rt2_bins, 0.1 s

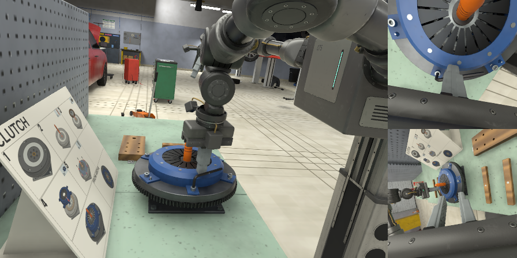R 505 -276 318, 23 78 -58, 16 -62 -77, 24. L 459 194 128, 2 -10 -99, -94 -35 1, 0. Base. Camera 499 788 406, -2 -96 -29, -99 -2 12

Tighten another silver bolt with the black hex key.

0 128 128 128 128 128 128 200 125 138 128 134 129 127 254 128 128 128
